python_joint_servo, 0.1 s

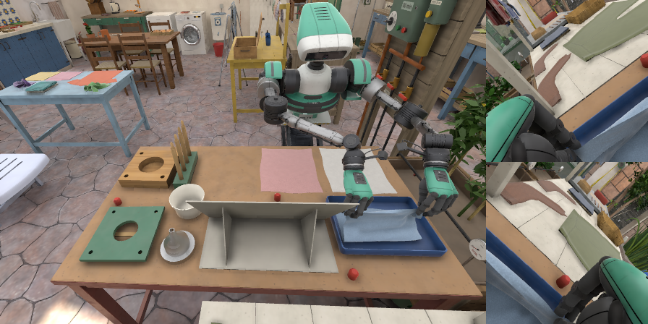R joints 102 4 -89 52 -135 61 -124, 757 17 96, 24 -10 -97, 97 6 24, 0, tips 14 35 124, 20 48 124, 4 51 124, -13 46 122, -28 49 109. L joints 81 37 -53 71 55 -55 20, 754 218 106, 22 -12 -97, -96 13 -23, 0, tips 12 -45 124, 22 -52 126, 3 -52 127, -13 -47 122, -27 -49 109. Torso joints 162. Base. Camera 1224 -306 696, -77 -4 -63, -2 100 -3
right.servo_j([1.784, 0.067, -1.561, 0.912, -2.364, 1.060, -2.170])
right.gripper.move(0.000)
right.move_thumb(0.014, 0.035, 0.124)
right.move_index(0.020, 0.048, 0.124)
right.move_middle(0.004, 0.051, 0.124)
right.move_ring(-0.013, 0.046, 0.122)
right.move_little(-0.028, 0.049, 0.109)
left.servo_j([1.422, 0.654, -0.923, 1.242, 0.954, -0.968, 0.349])
left.gripper.move(0.000)
left.move_thumb(0.012, -0.045, 0.124)
left.move_index(0.022, -0.052, 0.126)
left.move_middle(0.003, -0.052, 0.127)
left.move_ring(-0.013, -0.047, 0.122)
left.move_little(-0.027, -0.049, 0.109)
torso.move(0.162)
base.move(0.000, 0.000, 0.000)

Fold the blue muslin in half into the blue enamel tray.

right.servo_j([1.779, 0.087, -1.563, 0.964, -2.343, 1.106, -2.170])
right.move_thumb(0.016, 0.046, 0.120)
right.move_index(0.020, 0.040, 0.122)
right.move_little(-0.027, 0.049, 0.109)
left.servo_j([1.398, 0.679, -0.922, 1.289, 0.969, -1.008, 0.370])
left.gripper.move(0.001)
left.move_thumb(0.017, -0.059, 0.119)
left.move_index(0.020, -0.039, 0.121)
left.move_middle(0.005, -0.043, 0.124)
left.move_little(-0.027, -0.050, 0.109)
